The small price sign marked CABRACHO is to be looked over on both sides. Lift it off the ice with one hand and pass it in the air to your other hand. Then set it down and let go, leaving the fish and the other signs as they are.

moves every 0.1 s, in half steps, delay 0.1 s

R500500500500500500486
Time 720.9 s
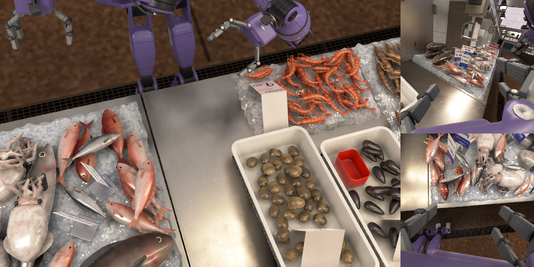C566 R419789436504591459400504499128e499749453 L549803441426516435436457563128e627865512

R504506485498496499500
R511514463495490494472
R517524438493484490500
R523530420492480487461
R525534411491476486500
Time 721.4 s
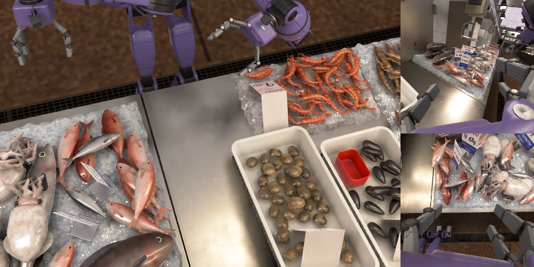C566 R422793426513589456401509490103e498750452 L549803441426516435436457563128e627865512

R526536409488476483480
R526536409488476483500e468490496
R526534407488476483480e463480502
R527532408486476485500e459492491
R527534408486476485480
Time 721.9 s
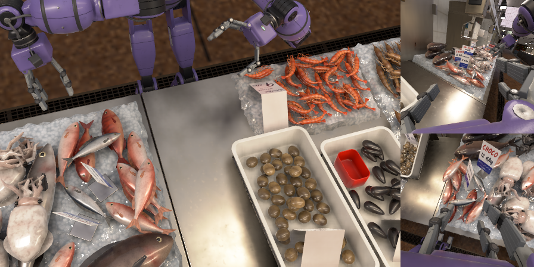C566 R429803401537581454409522465060e489750449 L549803441426516435436457563128e627865512

R526536407489476484500
R526536407489478484500
R524532415488480486500
R522528424488480486500
R518524436490484487500
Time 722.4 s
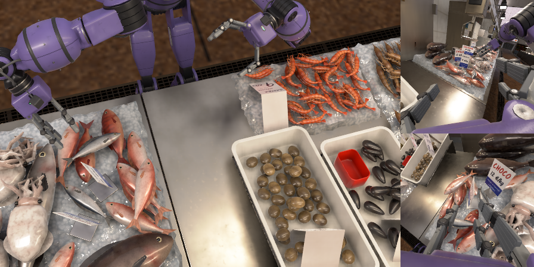C566 R436812377558570458423530444045e476756441 L549803441426516435435457563128e627865512

R513520447492488491500
R508512466494492495500
R504506485
hold
hold
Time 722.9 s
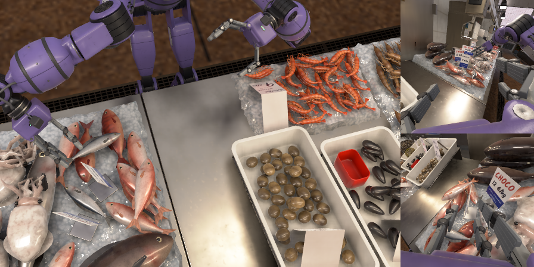C566 R439816367565564460430532436045e468762437 L549803441426516435436457563128e627865512

R500502500
R513514492
R526530485
R539540479498500499500
R544546478497500500500
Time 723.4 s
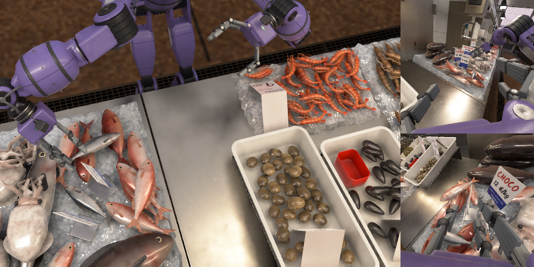C566 R443820365565564460430531436045e470763436 L549803441426516435436457563128e627865512

R541544479
R537538481497500500485
R529532485
R522524487
R513514492
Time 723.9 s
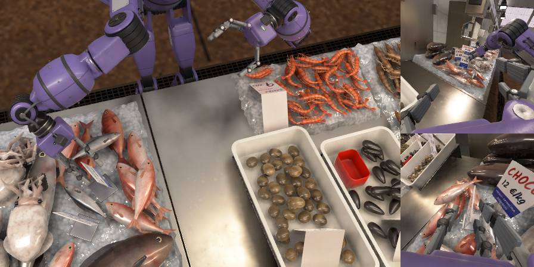C566 R453831359565563459430530435045e477769434 L549803441426516435435457563128e627865512

hold
hold
R499498502500500500470
hold
hold
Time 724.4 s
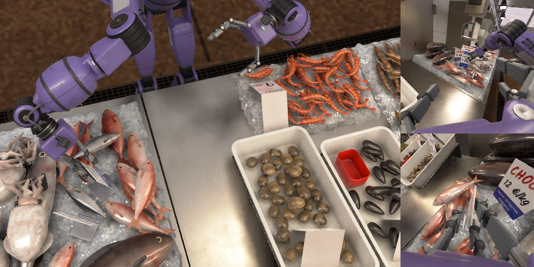C566 R454832359565563459430530435015e478770433 L549803441426516435436457563128e627865512

hold
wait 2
R500492500 L499494502e508490503
R500472500498500499500e499484504 L499476504498500499500e515466514
R500450503497500498500e500472510 L501456506e516442525
R499438504e499464514 L500444507497500500500e514426531
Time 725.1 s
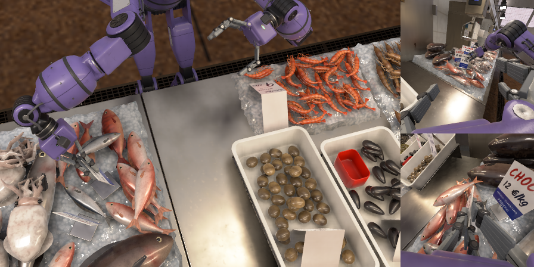C566 R454829359565563458430530435002e478768434 L549801441426516435435458564128e628862513

R498442503497500500500e498466516 L498444506e513428530
R499450502e495468516 L499452502498500499500e507434528
R500454500e491470518 L500456500e501440528
R500462500e487474520 L500464500e499444532
R500472500e486482519 L501470498502500501500e498446536
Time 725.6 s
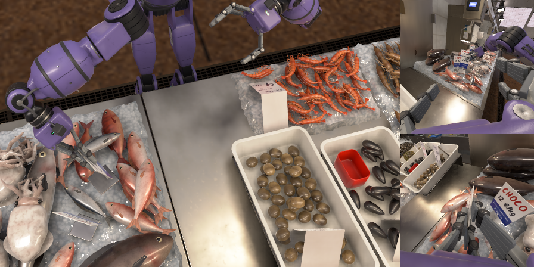C566 R454813359566562457430529434002e477759438 L549785442426515435435459565128e631842520

R501492498503502500500e483496520 L502486494504500501500e494454541
R501512496504502501500e487512510 L504504491e497472533
R501518496 L503512492e502490517
R501516498502500501500 L502510494504498501500e503502502
L500492500e504496495
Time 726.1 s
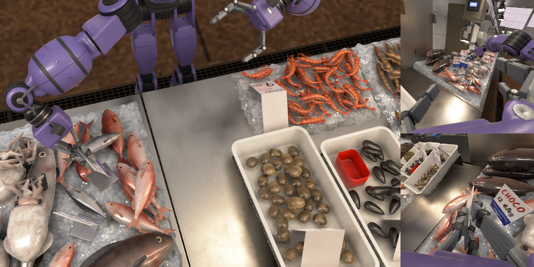C566 R454812359565564459430530436002e474759442 L549783441425516435436457564128e630833529

R499484502
R496496505 L500500503498500499486
R499472502 L499496492496502495500
R501446498 L499498479496506489472
R507422500497496500500 L497498468495508486500
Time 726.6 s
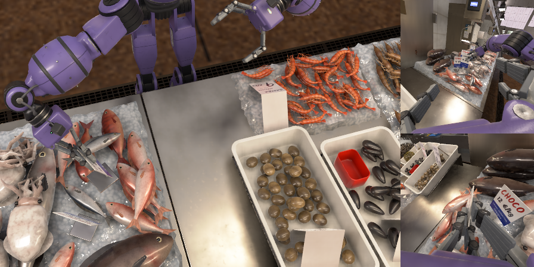C566 R454809359565563458430530435002e474757442 L549782440426516435435459564126e631832528

R512410504494492501500 L497498465493510482473
R527426508488484503500 L496498459493510480500
R542458511482476504500 L497498455491510478481
R549486512479472504500 L496498452491510478500
R550496510479470504500 L496498452493510477480
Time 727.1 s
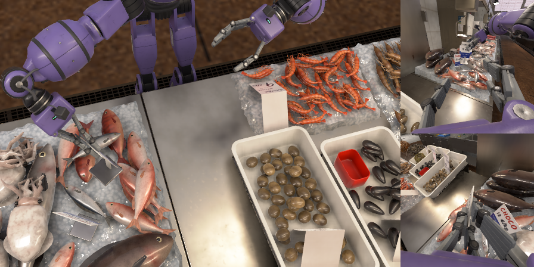C566 R460791360568562461437522425002e475749446 L548782429423525441436474572079e629825516

R549500512478470506500 L495498454493510477500
R548502513478472506500 L497496455491510478480
R549502515479472504500 L497498455490510477500
R549502515481470506500 L498498453490510477500
R549504512480470507500 L498498453493510477500
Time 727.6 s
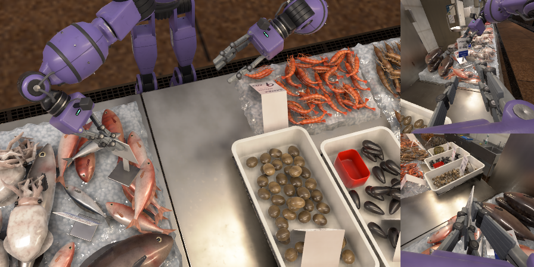C566 R473791364575558468460501409002e482750447 L547782416424537447441494580045e624816503

R549506512478472506500 L498498453493510477500
R549504515479472504500 L495498454491510478500
R548502513481470506500 L497498455491510478500
R549502512480470507500 L497496455490510477500
R548504513478472506500 L495498454491510476500
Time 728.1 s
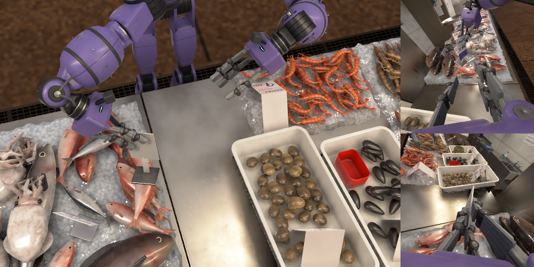C566 R487793367579558478487481403002e489752448 L546782403428549452451513586045e618805492

R548504513479472504500 L496500452493510477500
R548502513479472504500 L498498453491510478500
R549504512478470506500 L497498455491508478500
R548502513478472506500 L496498459491508478500
R543502513481474506500 L498498463492508481500
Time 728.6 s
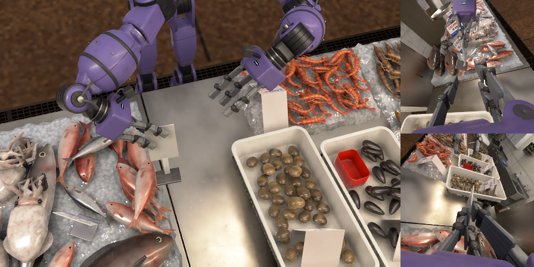C566 R500794370580559488515461409002e496755449 L545782390434560455465529589045e608794482

R539502512484476505500 L497498468494506485500
R534502508485480504500 L499498472495504486500
R525502507489486502500 L499498479496504489500
R515500504494492501500 L500498487496502495500
R506500502497496500500
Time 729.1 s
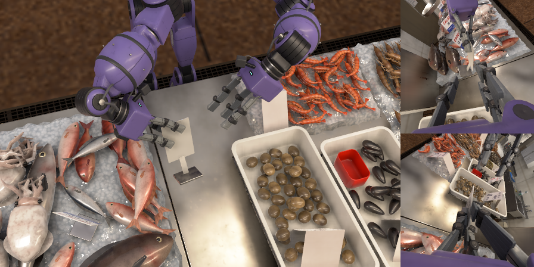C566 R510795373579561495534449421002e501757451 L544781381440567455476538589045e601786477

L500500500498500499500
hold
L497502500
L485514504496494499500
L470530507490486497500
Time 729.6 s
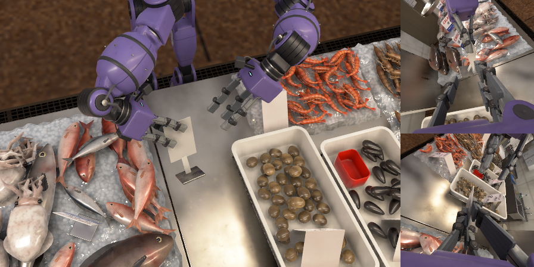C566 R511795373579561496536449422002e501757451 L544782381441567455476539589045e601786477

L456548512484480498500e522560517
L445556513481480498500e516566515
L443560492486486499500
L447558465493494500500
R498498499 L455552451
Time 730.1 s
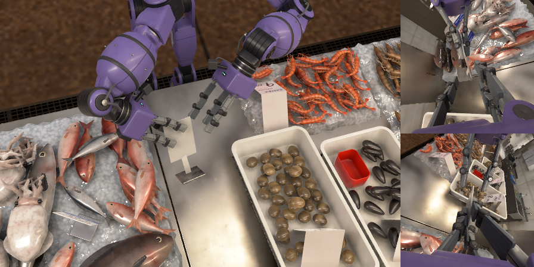C566 R511795373579561496536449422002e501757451 L532794382451561438464551578045e604800480

L462546454500500500485
L472536464
L479526474
L489514484
hold
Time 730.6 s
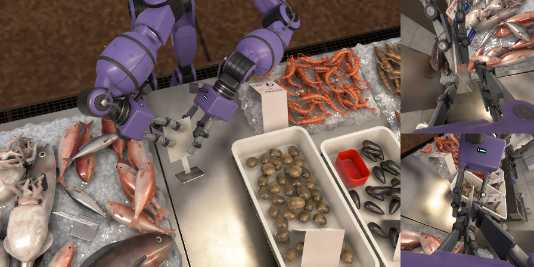C566 R511795373579561496536449422002e501757451 L522806371451561437464551578040e594803474

hold
L502500501500500500470
hold
L500500500
hold
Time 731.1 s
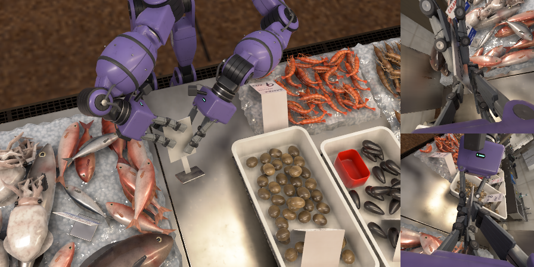C566 R511795373579561496536449422002e501757451 L521807370451561437464551578006e593803474

hold
hold
R500500500500500500524
hold
hold
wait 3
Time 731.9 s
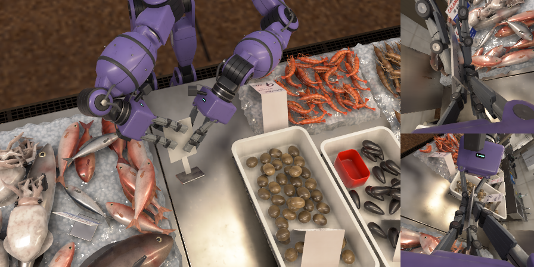C566 R511795373579561496536448422019e501757451 L521807370451561437464551578001e593803474

hold
hold
R488500496500500500535 L506504499
R465498486 L518516499
R444498475500500500540 L527528508503496502500
R431498468500500500540 L527530528511492508500
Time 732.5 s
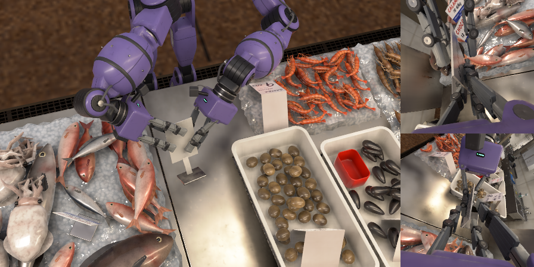C566 R508795372579561496536448422030e498757449 L523808370451561437464551578001e594804475

R429496468500500500540 L518526549518490513500
R435496473500500500533 L509518564522488517500
R446496479 L502514574526486519500
R456498482 L499514574527486521500
R468500486 L499516574527486521500
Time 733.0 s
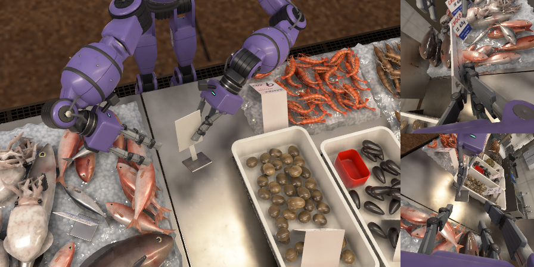C566 R490794364579562497537449422070e478760442 L527815384450565442450532580001e603811482

L500516573527486521500e522528527
L500514573527486521500e521528526
L499512574527486521500e522526527
R500500500 L499514574528486519500e521526529
L497514573527486518500
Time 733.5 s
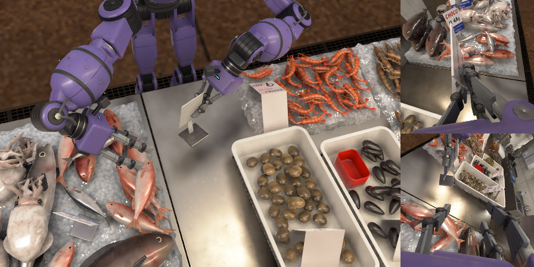C566 R486794362579561497536449422080e473761441 L528819404445568451435502576001e610818489

L497520573526486519500
L497534573527486521500
L498552562522488517500
L500574540514492511500
L499584522508496506500
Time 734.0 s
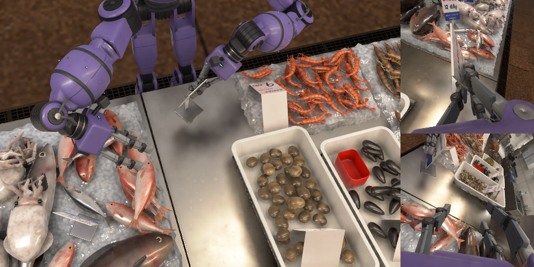C566 R486794362579561497536449422080e473761441 L527827423439568459428473564001e616828500

L500578507
L499564502
L500550500
L502534501
L502516501
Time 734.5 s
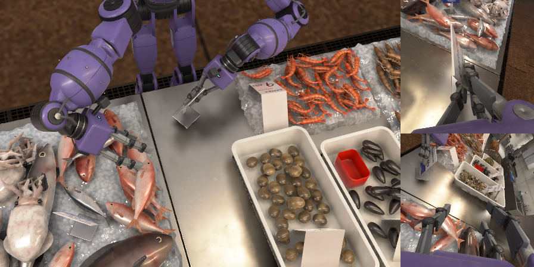C566 R486794362579561496536449422080e473761441 L527846426438568461427469561001e616839508

hold
hold
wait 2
L500502500
L500506500
L500510500
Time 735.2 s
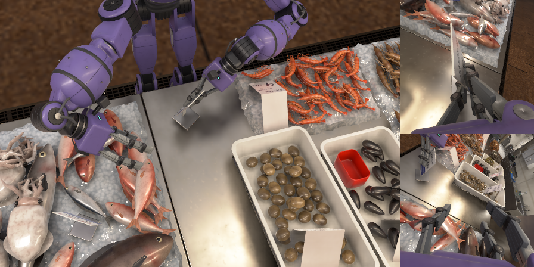C566 R486794362579561496536449422080e473761441 L527849426438568461427469561001e616839509

L500510500
L500510500
L500510500
L500512500
L500512500
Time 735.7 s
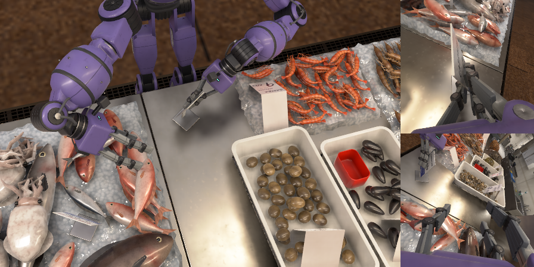C566 R486794362579561496536449422080e473761441 L527852426438568461427469561001e615841510

L500510500
L502512501
L502516501
L500500500
hold
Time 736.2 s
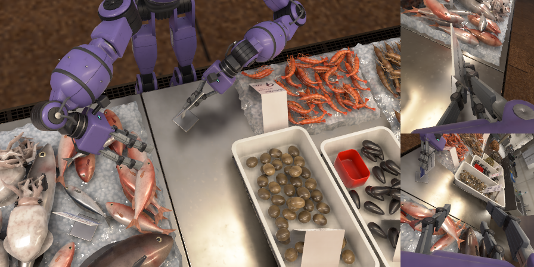C566 R486794363579561496536449422080e473761441 L527853426438567460428469562001e615842511

hold
hold
hold
hold
L500500500503500500524
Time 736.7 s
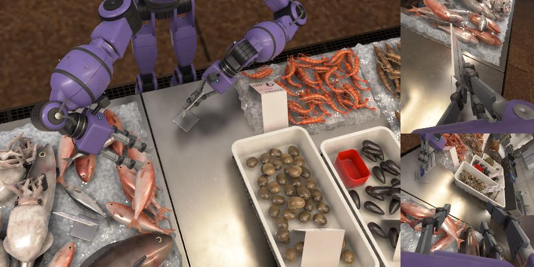C566 R486794362579561496536449422080e473761441 L527853426438568460427469561001e615842511

hold
hold
hold
hold
L500500500500500500500
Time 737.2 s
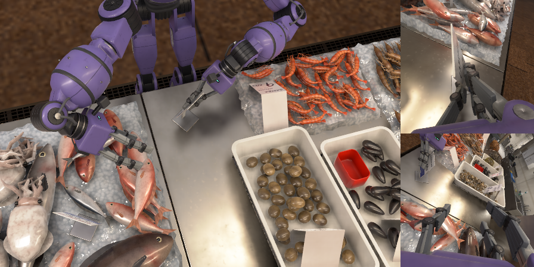C566 R486794362579561496536449422080e473761441 L527853426438568461427469561009e615841511

hold
hold
L503496502500500500530
L517482510
L533466520500500500532
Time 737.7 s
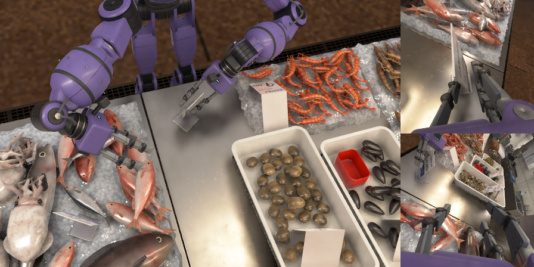C566 R486794362579561496536449422080e473761441 L527853426438568461427469561037e616841511

L544450528
L550442533500500500511
L550434533
R500500500 L547430531
L542432527
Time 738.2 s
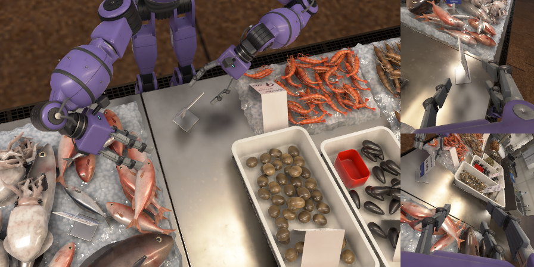C566 R486794362579561496536449422080e473761441 L539839434438568460427469561080e625834517

L536440522
L528452519
L522464514
L512480507
hold
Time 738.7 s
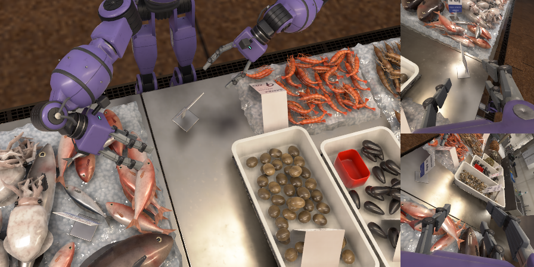C566 R486794362579561496536449422080e473761441 L548824440438568461427469561080e631825521

hold
hold
hold
hold
hold
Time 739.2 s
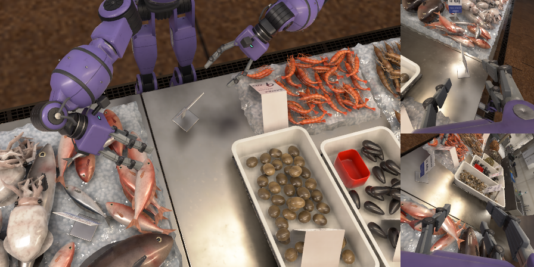C566 R486794362579561496536449422080e473761441 L549823440438568461427469561080e632824521

hold
hold
hold
hold
hold
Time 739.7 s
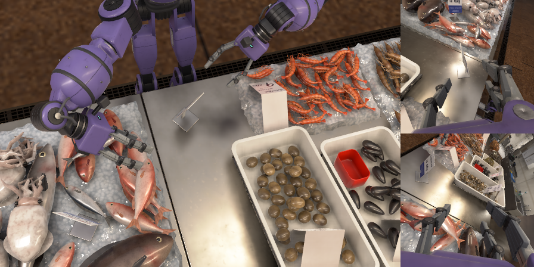C566 R486794362579561496536449422080e473761441 L549823440438568461427469561080e632824521

done
